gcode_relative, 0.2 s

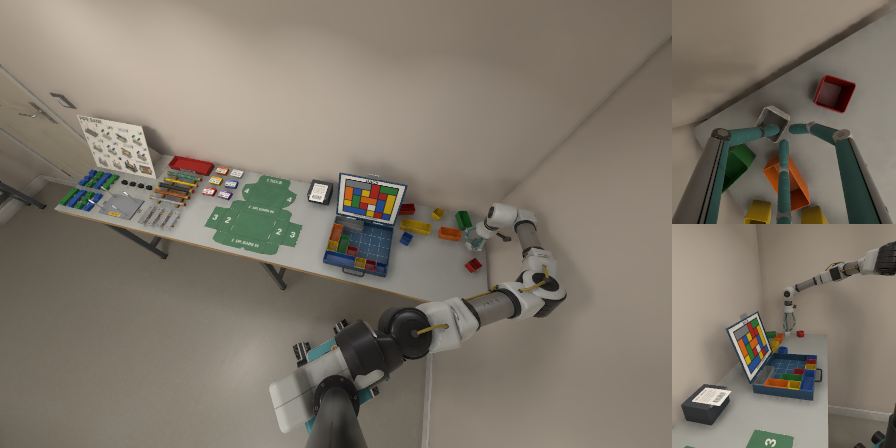R 199 -848 915, -1 -14 -99, 14 98 -14, 18, tips 0 -15 199, 13 8 200, -13 8 200. Base. Head -25 60. Camera 33 -43 1983, 45 -20 -87, -43 -90 -1

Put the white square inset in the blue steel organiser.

G91 G1 X0.0 Y0.0 Z-9.7 A0.1 B0.2 C0.2 S17.8
